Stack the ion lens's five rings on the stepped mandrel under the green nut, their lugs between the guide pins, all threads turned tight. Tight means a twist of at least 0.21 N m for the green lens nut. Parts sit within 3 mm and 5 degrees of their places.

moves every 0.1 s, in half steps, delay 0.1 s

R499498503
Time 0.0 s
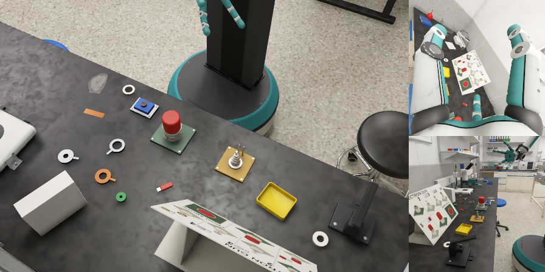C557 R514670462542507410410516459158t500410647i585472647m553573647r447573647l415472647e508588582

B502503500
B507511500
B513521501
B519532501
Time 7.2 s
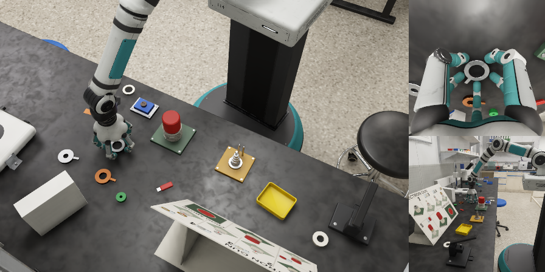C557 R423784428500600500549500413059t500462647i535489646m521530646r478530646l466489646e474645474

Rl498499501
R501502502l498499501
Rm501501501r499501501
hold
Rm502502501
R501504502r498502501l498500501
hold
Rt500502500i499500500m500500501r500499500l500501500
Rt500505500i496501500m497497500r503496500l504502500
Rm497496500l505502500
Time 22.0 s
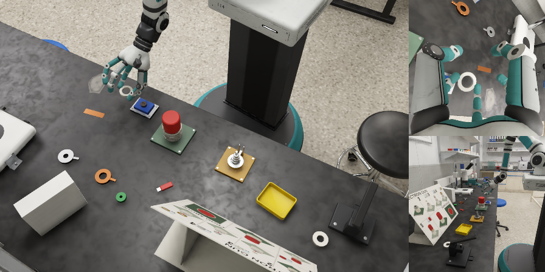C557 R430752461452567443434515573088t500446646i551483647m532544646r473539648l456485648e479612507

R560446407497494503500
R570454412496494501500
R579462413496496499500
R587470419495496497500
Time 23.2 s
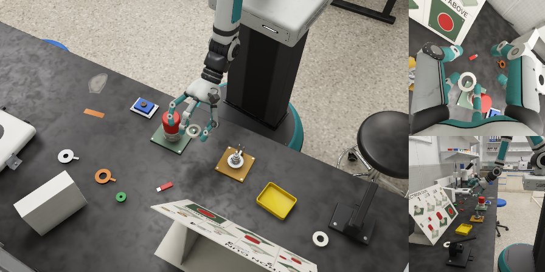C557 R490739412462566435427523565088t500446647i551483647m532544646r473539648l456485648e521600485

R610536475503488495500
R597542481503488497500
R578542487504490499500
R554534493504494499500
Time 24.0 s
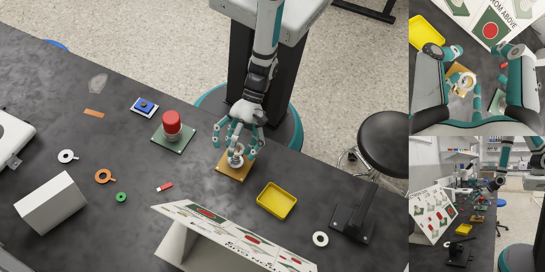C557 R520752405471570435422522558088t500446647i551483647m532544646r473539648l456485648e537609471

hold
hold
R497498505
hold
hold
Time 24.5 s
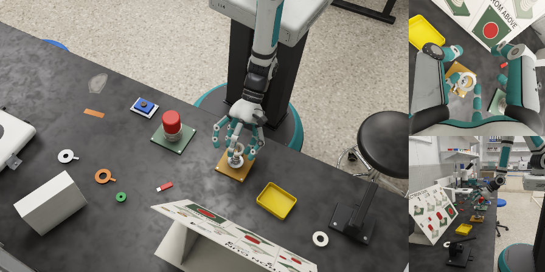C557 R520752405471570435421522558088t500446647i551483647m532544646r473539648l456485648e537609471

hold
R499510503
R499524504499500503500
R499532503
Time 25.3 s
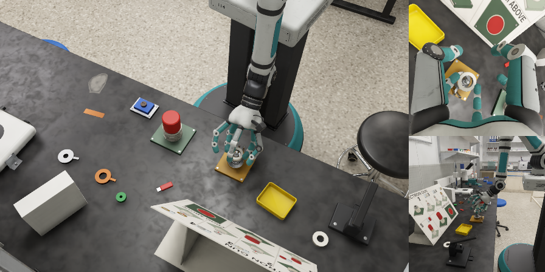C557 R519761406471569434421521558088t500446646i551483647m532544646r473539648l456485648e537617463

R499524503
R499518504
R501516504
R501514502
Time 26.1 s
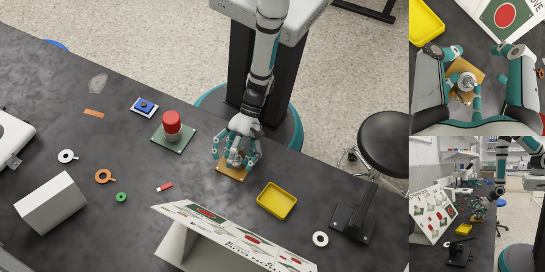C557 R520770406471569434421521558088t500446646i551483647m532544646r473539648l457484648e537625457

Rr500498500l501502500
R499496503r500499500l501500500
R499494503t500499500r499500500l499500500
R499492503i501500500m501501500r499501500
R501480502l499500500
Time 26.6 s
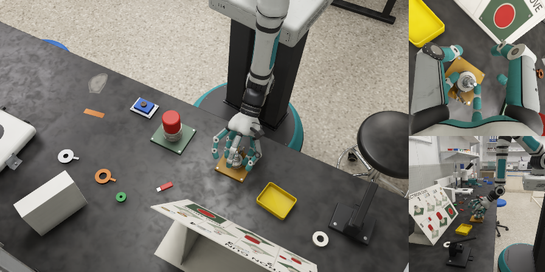C557 R519769406471569434421521558088t500445646i551483647m532544646r473539648l456483648e537625457

R501464502
R496442501t500501500i499500500m499499500r499501500l499500500
R485428499501500502500r497503499l497500499
R449436487503500503500r496504499l494500499
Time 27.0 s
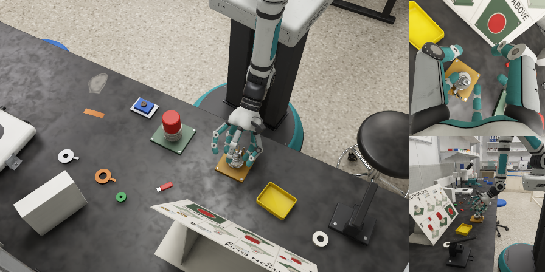C557 R519760406470569434421521558089t500445646i552483647m532544646r472540648l455483648e537618462

R411456479506500504500t500501500
R387478482509496510500
R381496489513488515500
R382508494517482520500
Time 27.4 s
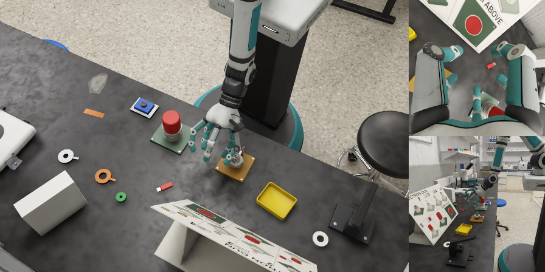C557 R499752402468571438419513557092t500446647i551483647m532543646r469544647l449483647e527610471

R384516498521478525500
R384520500525472525500
R383522503529470524500
R382526505534468520500
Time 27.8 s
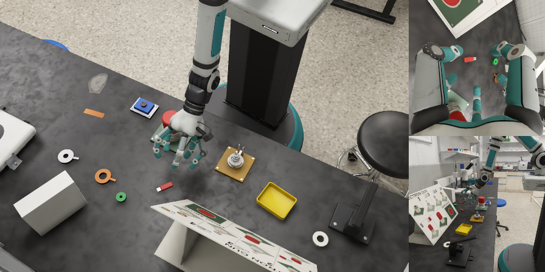C557 R473757400467576444409489540092t500446647i551483647m532543646r468544647l449483647e511614471

R382528505540464514500
R383528503546462506500
R387526503549464496500
R402524503546468487500
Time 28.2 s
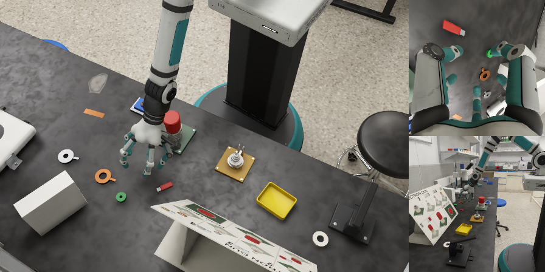C557 R447764401473588462404474507092t500446647i551483647m532543646r468544647l449483647e497622471

R413522505540472481500
R425518501536476480500
R431518502530480484500
R435518502527484485500
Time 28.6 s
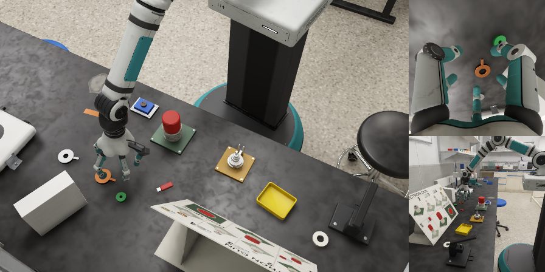C557 R429769401492599486403489480092t500446647i551483647m532543646r468544647l449483647e485637468

R444514503520488489500
R457508504513492494500
R477504501507496496500
R492500502
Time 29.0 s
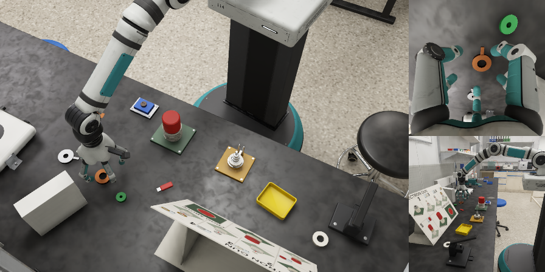C557 R418772402500600500404500471092t500446647i551483647m532543646r468544647l449483647e478654466

hold
hold
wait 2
R502498499
hold
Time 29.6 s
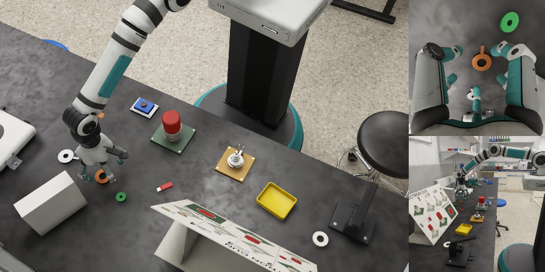C557 R418773402500600500404500471092t500446647i551483647m532543646r468544647l449483647e477657466

hold
hold
R498508501t500503500i497501500m498498500r502498500l503501500
R495516497500502500500t500506500i494502500m496495500r504495500l506502500
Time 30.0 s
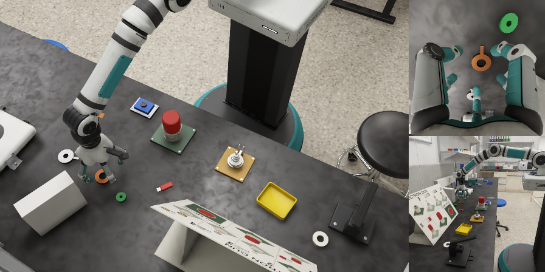C557 R418773402500600500404500471091t500446647i551483647m532543646r468544647l449483647e477657466

R494520496t500509500i491503500m494493500r505492500l509503500
R492518494t500511500i490503500m494491500r506491500l511504500
R492518494498502501500t500501500i498501500m499499500r501498500l502501499
R494518494t500508498i489504497m493491497r507490497l511504496
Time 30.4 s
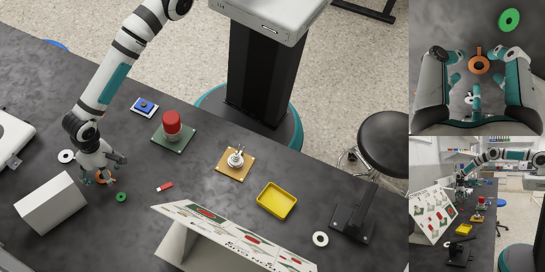C557 R416777400501600500404501472071t500457647i542486647m526536647r474536647l459487647e476663465

R497520497t500502500i499500500m499499500r501499500l502501500
R500522500t500504500i496501500m498497500r503497500l503501500
R499518503501500502500t500504499i494502499m497495499r504495499l505502499
R501516502t500515495i479507493m488482493r513482492l520506493
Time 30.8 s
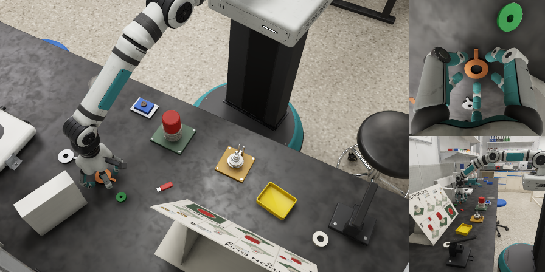C557 R416782399500600500404500473064t500460646i538488646m523533646r477532646l463488646e476669465

R501508502t500501501i500500501m500500501r500500501l500500501
Rt500496502
Rt500494503i508498503m505507503r495507503l493498503
Rt500497501i504499501m502503501r497503501l496499501
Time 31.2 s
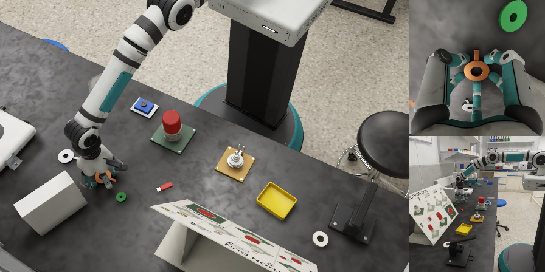C557 R415784399500600500404500473057t500463646i534489646m521529646r479529646l466489646e476671464

Rt500501500i500500501m499499500r500499500l500500501
Rt500505500i496501500m497496500r503496500l505502500
hold
Rt500505500i495502500m497496500r503496500l506502500
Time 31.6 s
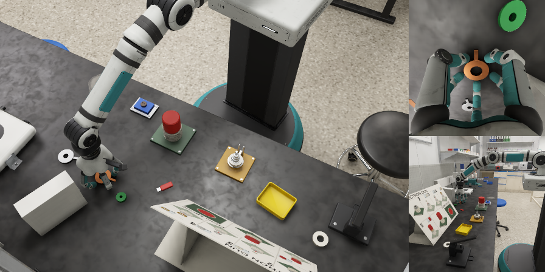C557 R415784399500600500404500473055t500465647i534489647m521529647r479529647l466489647e476671464

Ri495502500m497496500r503496500l505502500
Rt500500499i495502500m497496500r503496500l505501500
Rt500502499i498500499m499499499r501498499l502501499
Rt500507498i492503497m495494497r505493497l509503497
Rt500512496i485505493m491488493r509488493l515505493
Rt500514495i481506492m489485492r511484492l519506492
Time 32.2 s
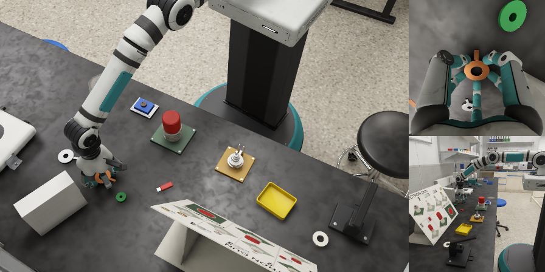C557 R415784399500600500404500473047t500468646i530490647m519526646r482526647l470490647e476671464

R503498503l518506492
R505484503498500501500r511485492
R508468504495498504500i483505492
R520458504490494509500
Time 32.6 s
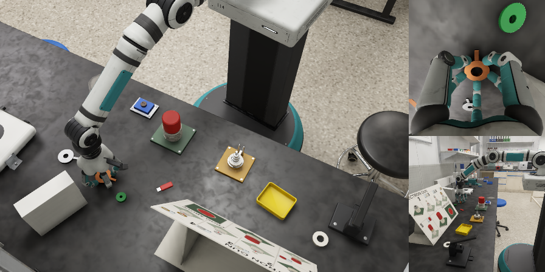C557 R416782399499600499404499473046t500469646i529491646m518525646r482525646l470491646e476669464

R535460505487490513500
R542462507483490514500
R542464507482488516500
R549466509479486519500
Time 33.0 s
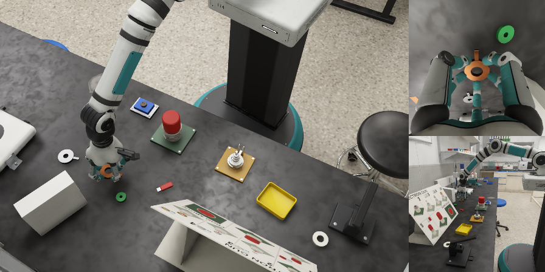C557 R423774400490599488407486467046t500469646i529491646m518525646r482525646l470491646e480649466

R558466510476484525500
R563464511475482527500
R571464511472478530500
R580464512467474534500
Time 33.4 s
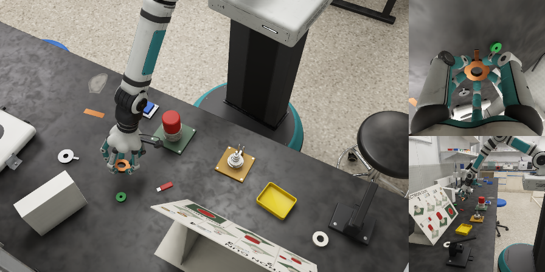C557 R435767401474591468417462460046t500469646i529491646m518525646r482525646l470491646e489630470

R591460514466470538500
R606458516469464542500
R617458516476460537500
R621460515493460530500
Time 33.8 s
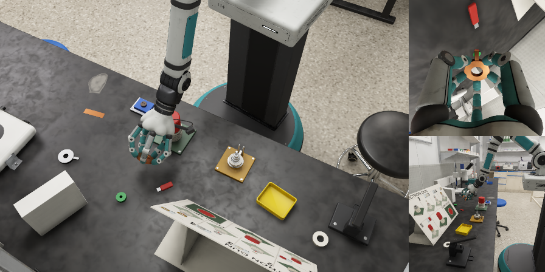C557 R457758404462571440443431455046t500469646i529491646m518525646r482525646l470491646e499619472

R620464513511458520500
R621468511530456507500
R617474510546454500500
R610482508555456495500
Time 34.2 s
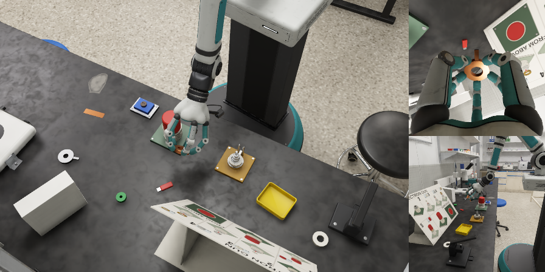C557 R484751406474575439470434431046t500469646i529490646m518525646r482525646l470491646e512609476

R606490508560458491500
R603498506561458488500r510484492
R597508506558462490500
R592522504552464491500
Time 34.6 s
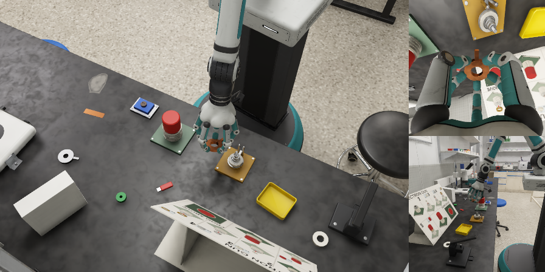C557 R507750409493596472494472404046t500469646i529491646m518525646r482525646l470491646e523603480

R573532504542472493500
R545534502530482494500
R520528502518490496500
hold
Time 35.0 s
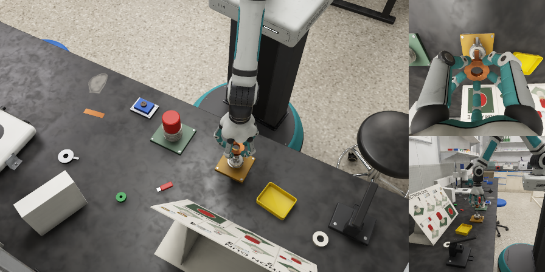C557 R521758410500600499512499401046t500469646i529491646m518525646r482525646l470491646e528610470

R501500504
hold
hold
R500512500
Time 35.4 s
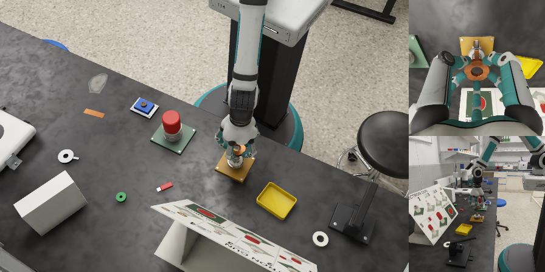C557 R522759411500600500513500401046t500469646i529491646m518525646r482525646l470491646e529612468

R500526500
R500534500
R499536503
R499532503
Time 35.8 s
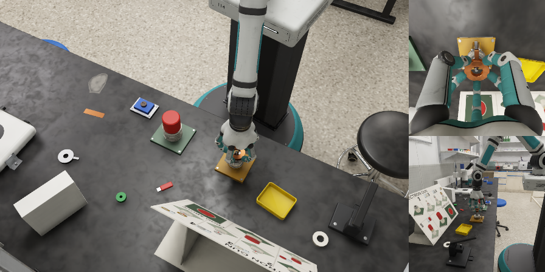C557 R522765410500600500513500401046t500469646i529491646m518525646r482525646l470491646e528615465

R499526503
R501522504
R501518502
R499516503
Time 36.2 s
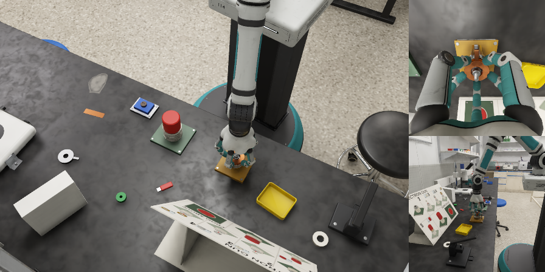C557 R522772410500600500512500401046t500469646i529491646m518525646r482525646l470491646e528620461

R498512501
R501506502
R501500502
hold
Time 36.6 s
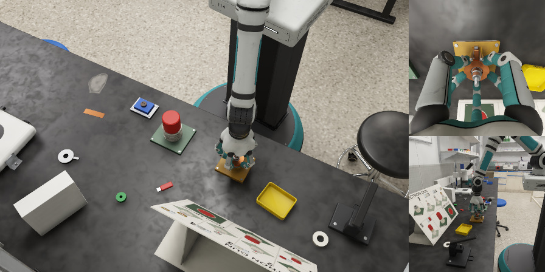C557 R522774410500600500512500401046t500469646i529490646m518525646r482525646l470490646e527622459

hold
Rt500507498i491503497m494493497r506492497l509503497
Rt500501500i499500500m500499500r500499500l501500500
R501496502t500499500i501500500m500501500r500501500l499500500
R501494502m500501500r500501500
R499480503t500500499i500500499m500501499r500500499l500500499
R499460503498500501500t500499499i501500499m501501499r499501499l500500499
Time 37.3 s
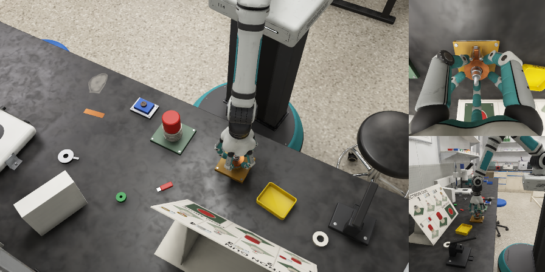C557 R522773410500600500513500401050t500467647i531490647m519526646r481527647l468490647e528622460

R502436499494502500500t500495500i505498500m503504500r497504500l495499500
R511420494485506499500t500492500i508497500m505507500r495507500l492497500
R535420472467510496500t500490501i510497501m507509501r494509501l489497501
R560432447456514495500t500489500i511497500m507510500r493510500l489496500
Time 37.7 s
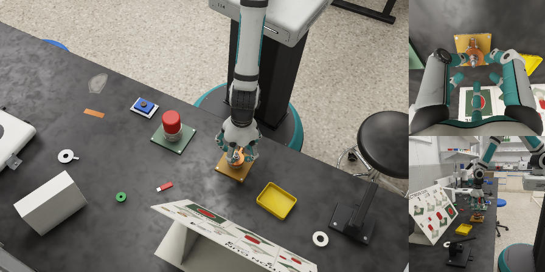C557 R524759408501600491509491401061t500461646i536488646m522531646r478531646l464488646e529612468

R576454429460520492500t500489500i512496500m507510500r493510500l489496500
R583476420471524488500t500490500i511497500m506508500r494509500l490497500
R586494415490526482500l493498500
R586504415508528474500i504499500
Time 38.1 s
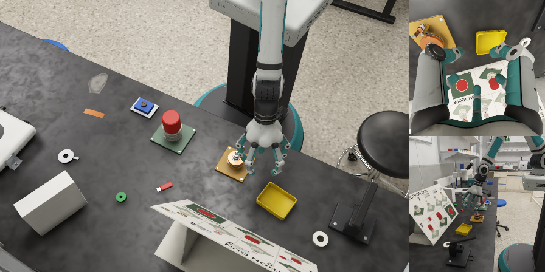C557 R541750391503594466492466406088t500448647i549484646m530542646r470542647l451484647e536608473

R578514418526528462500r499501500
R573520421535524453500m501501500
R567522428536516444500
R564524433531512439500
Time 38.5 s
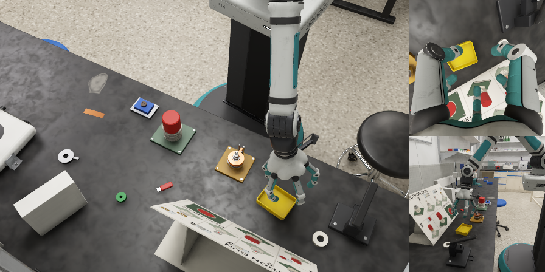C557 R559754374525595483467492406092t500446647i552484646m531543646r469544647l449484647e540621460

R560528434521508441500
R563532435511506444500
R560534438502504449500
R557534441496500455500
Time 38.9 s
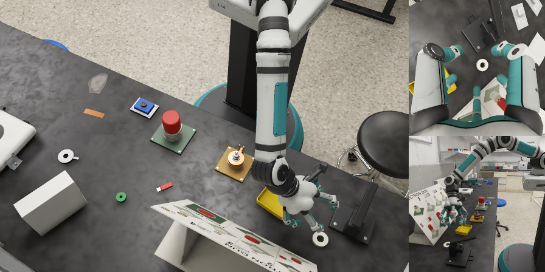C557 R574760359561579494464521409092t500446647i552484646m532544646r469544647l449483647e536646446

R548528453493498465500
R536520467492498475500
R521510481493498485500
hold
